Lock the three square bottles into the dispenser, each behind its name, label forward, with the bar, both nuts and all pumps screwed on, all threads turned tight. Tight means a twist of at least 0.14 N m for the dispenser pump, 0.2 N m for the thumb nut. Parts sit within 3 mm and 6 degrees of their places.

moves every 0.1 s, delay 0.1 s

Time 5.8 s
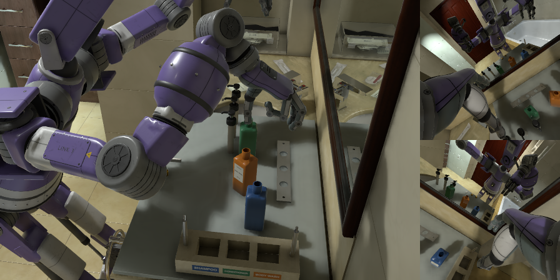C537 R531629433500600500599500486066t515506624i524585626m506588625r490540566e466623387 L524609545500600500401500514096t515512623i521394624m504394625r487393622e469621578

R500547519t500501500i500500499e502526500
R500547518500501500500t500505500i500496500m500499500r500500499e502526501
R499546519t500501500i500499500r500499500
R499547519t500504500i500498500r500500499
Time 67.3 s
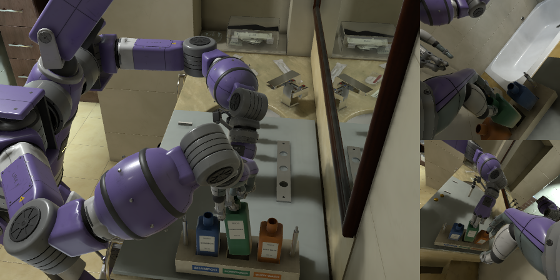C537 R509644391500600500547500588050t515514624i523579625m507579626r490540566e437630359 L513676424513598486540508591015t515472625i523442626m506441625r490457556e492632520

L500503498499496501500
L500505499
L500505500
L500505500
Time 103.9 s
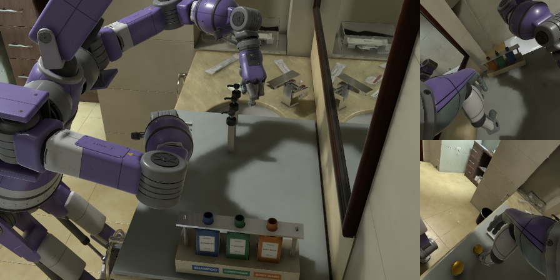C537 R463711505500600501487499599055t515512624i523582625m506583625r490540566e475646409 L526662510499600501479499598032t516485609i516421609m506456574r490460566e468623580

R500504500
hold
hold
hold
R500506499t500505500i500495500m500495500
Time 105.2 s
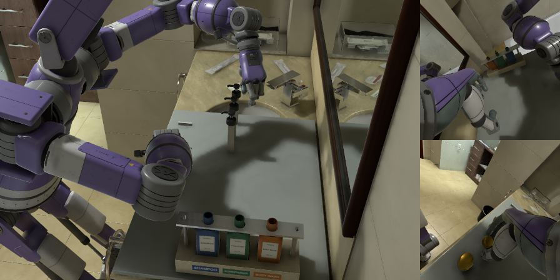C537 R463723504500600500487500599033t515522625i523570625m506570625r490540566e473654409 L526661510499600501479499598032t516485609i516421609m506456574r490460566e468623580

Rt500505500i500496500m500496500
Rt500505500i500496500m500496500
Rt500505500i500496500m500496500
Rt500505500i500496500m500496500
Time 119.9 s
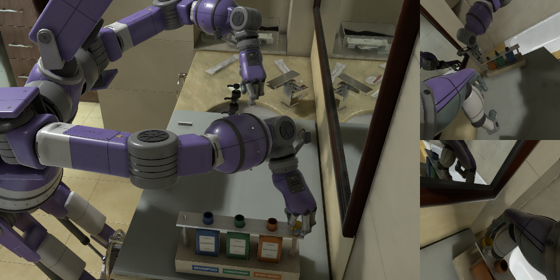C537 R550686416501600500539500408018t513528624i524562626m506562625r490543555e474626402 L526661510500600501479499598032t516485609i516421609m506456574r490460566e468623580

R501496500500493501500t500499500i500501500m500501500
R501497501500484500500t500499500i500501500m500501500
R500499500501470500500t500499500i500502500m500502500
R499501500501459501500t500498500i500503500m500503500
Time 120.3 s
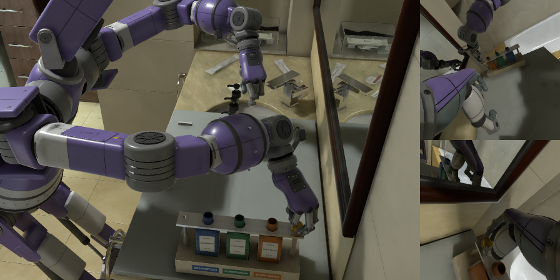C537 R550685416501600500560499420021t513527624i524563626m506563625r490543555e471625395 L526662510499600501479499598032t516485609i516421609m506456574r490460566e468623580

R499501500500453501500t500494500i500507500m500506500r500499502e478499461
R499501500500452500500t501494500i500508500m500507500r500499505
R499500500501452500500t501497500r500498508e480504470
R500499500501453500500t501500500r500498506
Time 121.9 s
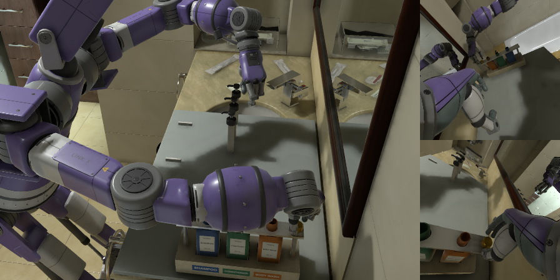C537 R550685416500600501548499588034t515522624i524571625m506571625r490540566e468637389 L526661510500600501479499598032t516485609i516421609m506456574r490460566e468623580

R500501500499500500500t500505500i500495500m500496501
R500502500i500494500m500496500
R500502500t500504500i500494500m500494500
Rt500504500i500494500m500494500
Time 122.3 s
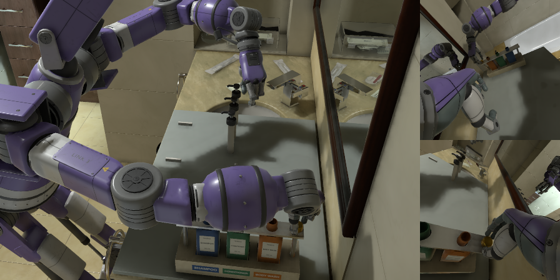C537 R550686416500600500548500588023t515527624i524565626m506566625r490540566e468637389 L526662510499600501479499598032t516485609i516421609m506456574r490460566e468623580

Ri500496500m500495500
R500500500500502500500t500499500i499498499m500499499
R500500500500507500500t500505499i499496499m500497499r500500499
R500500499500515500500t501511497i499494498m500495498r500500497
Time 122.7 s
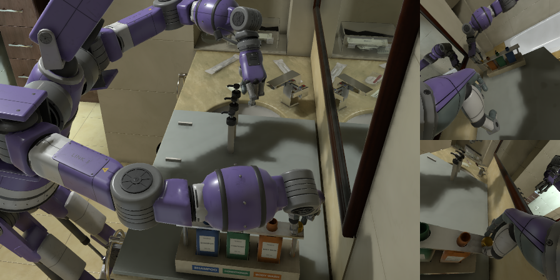C537 R550686416500600500552500586021t515527624i524563626m506563625r490540566e467637387 L526662510499600501479499598032t516485609i516421609m506456574r490460566e468623580

R500500499500525500500t502515496i499493498m500494498
R500500499500532500500r500500497
R500499500500536499500i498492498m499493498r500500497
R500499500500536499500
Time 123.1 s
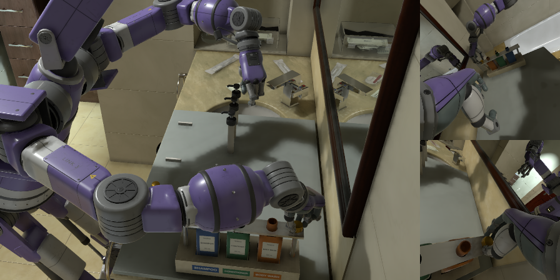C537 R550686416500600499583501556018t515529624i524562626m506563625r490541562e461635378 L526662510499600501479499598032t516485609i516421609m506456574r490460566e468623580

R500499500501537499500r500500497e493483492
R500499500501537500500m500493497r500500497
R500499500501537500500
R500500500500536500500r500501497
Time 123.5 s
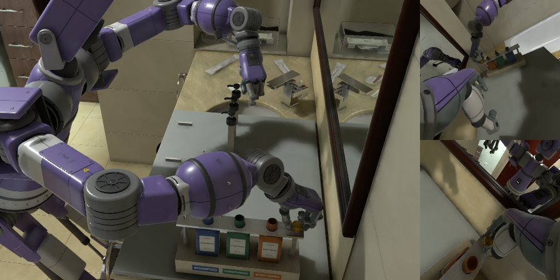C537 R550686416500600499600500506018t515529624i524562626m506562626r490541559e460629377 L526662510499600501479499598032t516485609i516421609m506456574r490460566e468623580

R500499500500537500500
R500499500500537500500e514493519
R500499500500536499500m500494497r500501499
R500499500500536499500
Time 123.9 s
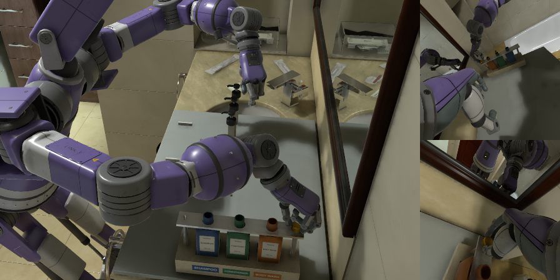C537 R550686416500600500589500454018t515529624i524562626m506562625r490542556e465627384 L526661510499600501479499598032t516485609i516421609m506456574r490460566e468623580

R500499500500537500500
R500499500500536500500e518500532
R500499500499536500500
R500499500499532500500
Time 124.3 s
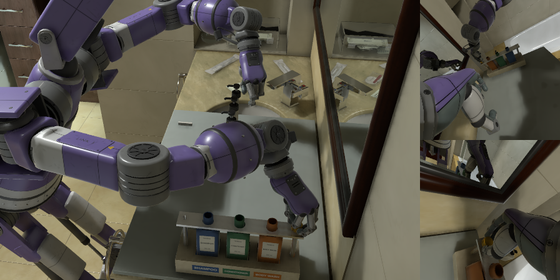C537 R550686416500600500553500415018t515529624i524562626m506562625r490542556e472628397 L526662510499600501479499598032t516485609i516421609m506456574r490460566e468623580

R500499500500518500500
R500499500500506500500
hold
hold
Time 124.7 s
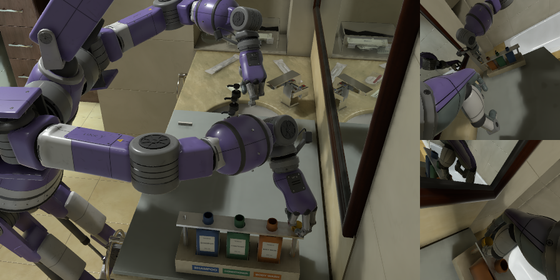C537 R550686416500600500538500407018t515529624i524562626m506562625r490542556e474629402 L526662510499600501479499598032t516485609i516421609m506456574r490460566e468623580

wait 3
R500498500
hold
hold
R500497500t501509498i499495499m500496499r500501500
R500496500500499500500t500502500i500499500m500499500r500501500
R500496500500492500500t500499500i500501500m500501500r500499500
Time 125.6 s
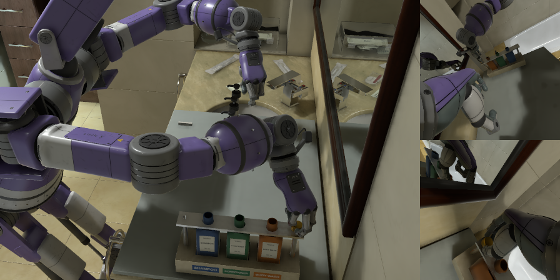C537 R550686416500600500539500408020t515528624i524562626m506563626r490543556e474629402 L526662510499600501479499598032t516485609i516421609m506456574r490460566e468623580

R500497500500483500500t500499500r500499500
R499500499500470500500t500498499i500502499m500502499e488495471
R500501499500459500500t500497500i500503500m500503500
R500501500500454500500t500493500i500509500m500507500r500499502e477496461
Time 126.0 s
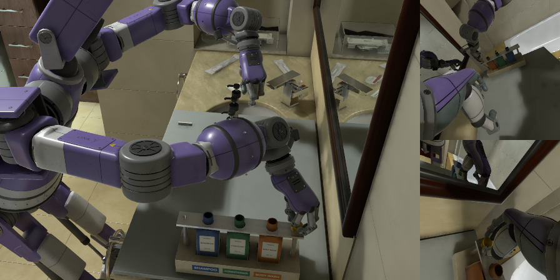C537 R550685415500600499572499431023t514526624i524564626m506565625r490542556e469627391 L526662510499600501479499598032t516485609i516421609m506456574r490460566e468623580

R499501500501452501500t500495500m500506500r500499505
R499500500501452501500t500498500r500499505
R500501500501452500500i500501499m500502500r500499506
R500501500501455500500r500499505
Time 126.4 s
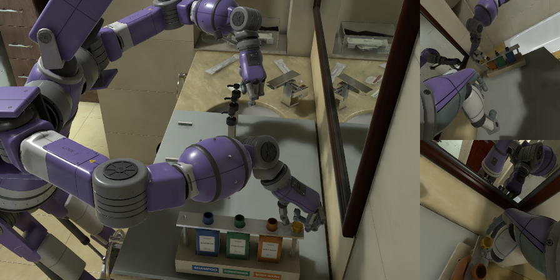C537 R550685416500600499600500494034t514522624i524572626m506571625r490541562e461628379 L526662510499600501479499598032t516485609i516421609m506456574r490460566e468623580

R500500499500457500500r500500504e494508492
R500500499500458500500
R501500500501459500500r500500501
R500501500501458501500
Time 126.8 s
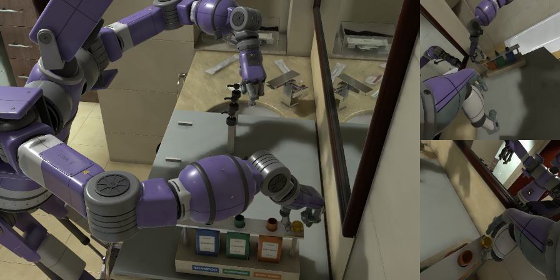C537 R550685415500600499585501553034t514522624i524571625m506571625r490540565e460633378 L526661510500600501479499598032t516485609i516421609m506456574r490460566e468623580

R500501500500456501500
R500501501500461500500
R500500501501478499500
R500500500
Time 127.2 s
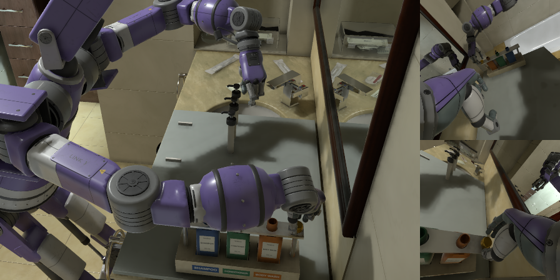C537 R550685416500600500549500587034t514522624i524571625m506571625r490540566e468637388 L526662510499600501479499598032t516485609i516421609m506456574r490460566e468623580

R500500499499499500500
hold
hold
hold
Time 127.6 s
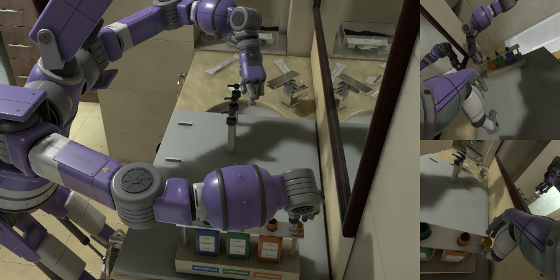C537 R550685416500600499548500588034t514522624i524571625m506571625r490540566e468637389 L526662510499600501479499598032t516485609i516421609m506456574r490460566e468623580

hold
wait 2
R500503501t501504500i500497500m500496500
R500504501501500500500i500496500m500495500
R500503500t500504500m500495500
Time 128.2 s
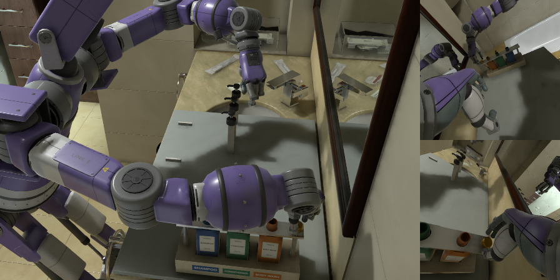C537 R550686416500600500548500588028t515525624i524569625m506568625r490540566e468638389 L526662510499600501479499598032t516485609i516421609m506456574r490460566e468623580

Rt500503500i500496500m500495500
Rt500503500i500497500m500495500
R500501500500501500500t500503500i500496500m500495500
R500501500500506500500t500499500i500496500m500499500
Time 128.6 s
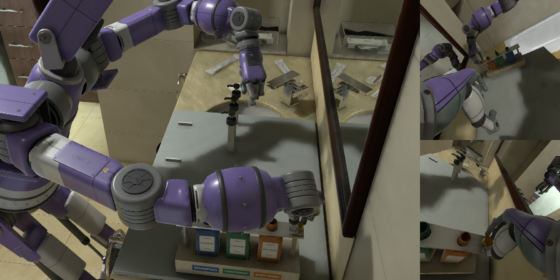C537 R550686416500600500548500588022t515527624i524565625m506563626r490540566e468638389 L526662510499600501479499598032t516485609i516421609m506456574r490460566e468623580

R499500500500513500500e490497483
R499500499500523500500i500496500
R500500499500532500500t500505499i499500500m500497499
R500500499500536500500t501510498i499498499m500494498r500500498
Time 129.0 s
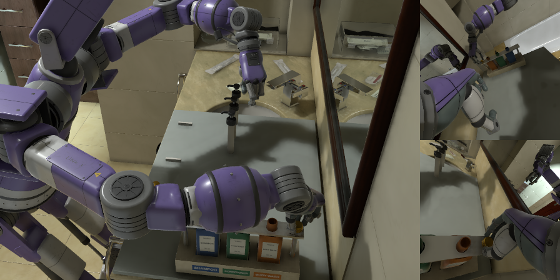C537 R550686416500600500573500568021t515527624i524563625m506564626r490540566e463636381 L526662510499600501479499598032t516485609i516421609m506456574r490460566e468623580

R500500499501537500500t501514497i499495498m499492497r500500497e490484486
R500499500501536500500i499493498
R500499501500536500500t502512497r500500497
R500499501500536499500m500493497r500500497
